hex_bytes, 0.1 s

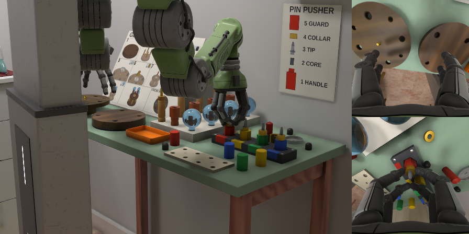R 163 378 1401, 5 99 -14, 96 0 29, 18, tips 18 -17 147, 18 17 147, -18 6 143, -18 -6 144. L -283 339 1710, 0 100 0, 77 0 -64, 126, tips 18 74 147, 18 -74 147, -18 -74 147, -18 74 147. Base. Camera 448, 0 25 97, 100 0 0

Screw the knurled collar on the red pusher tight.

8027FA8008057FE827D7D80080080080080C802800800800800800800800800800800800800000800800800800800800800800800800800800800800800
